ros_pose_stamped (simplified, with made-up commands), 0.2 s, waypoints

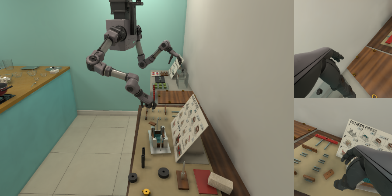R 393 -474 186, -8 28 -96, 98 18 -3, 60, tips 15 9 125, 24 84 126, 5 84 125, -11 40 66, -27 38 59. L 450 280 335, 0 0 -100, -100 0 0, 96, tips 15 12 123, 26 -105 124, 5 -106 125, -16 -106 122, -40 -102 103. Base. Camera 741 -1590 788, -28 87 -41, 95 30 0
right_pose: {position: {x: 0.3928, y: -0.4742, z: 0.1857}, orientation: {x: -0.634, y: -0.758, z: -0.085, w: 0.122}}
right_gripper: {position: 0.0602}
right_thumb: {thumb_x: 0.0153, thumb_y: 0.0090, thumb_z: 0.1245}
right_index: {index_x: 0.0239, index_y: 0.0842, index_z: 0.1256}
right_middle: {middle_x: 0.0050, middle_y: 0.0841, middle_z: 0.1251}
right_ring: {ring_x: -0.0113, ring_y: 0.0405, ring_z: 0.0661}
right_little: {little_x: -0.0271, little_y: 0.0380, little_z: 0.0591}
left_pose: {position: {x: 0.4495, y: 0.2798, z: 0.3353}, orientation: {x: 0.707, y: -0.707, z: 0.000, w: 0.000}}
left_gripper: {position: 0.0960}
left_thumb: {thumb_x: 0.0150, thumb_y: 0.0120, thumb_z: 0.1231}
left_index: {index_x: 0.0259, index_y: -0.1054, index_z: 0.1244}
left_middle: {middle_x: 0.0050, middle_y: -0.1062, middle_z: 0.1253}
left_ring: {ring_x: -0.0161, ring_y: -0.1064, ring_z: 0.1217}
left_little: {little_x: -0.0397, little_y: -0.1020, little_z: 0.1032}
base: {forward: 0.0000, left: 0.0000, turn_left: 0.000}

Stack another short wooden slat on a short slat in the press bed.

right_pose: {position: {x: 0.3952, y: -0.4689, z: 0.1699}, orientation: {x: -0.661, y: -0.730, z: -0.103, w: 0.136}}
right_gripper: {position: 0.0597}
right_thumb: {thumb_x: 0.0154, thumb_y: 0.0090, thumb_z: 0.1245}
right_index: {index_x: 0.0235, index_y: 0.0838, index_z: 0.1254}
right_middle: {middle_x: 0.0050, middle_y: 0.0841, middle_z: 0.1250}
right_ring: {ring_x: -0.0114, ring_y: 0.0404, ring_z: 0.0657}
right_little: {little_x: -0.0272, little_y: 0.0380, little_z: 0.0587}
left_pose: {position: {x: 0.4495, y: 0.2799, z: 0.3354}, orientation: {x: 0.707, y: -0.707, z: 0.000, w: 0.000}}
base: {forward: 0.0001, left: 0.0000, turn_left: 0.000}
